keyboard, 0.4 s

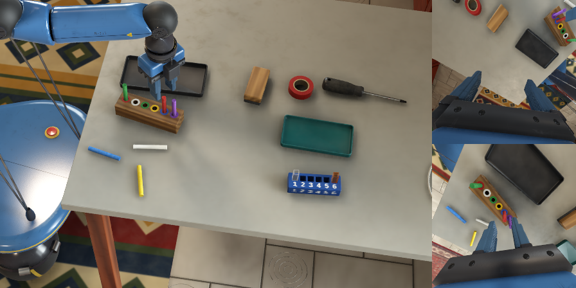R -73 1300 1029, 1 100 0, 76 0 65, 33. L 53 1154 1267, 2 100 -1, -96 1 -28, 94. Camera 1424, 3 83 56, 100 -4 0

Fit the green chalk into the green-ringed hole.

R> a70 r1 w25 e23
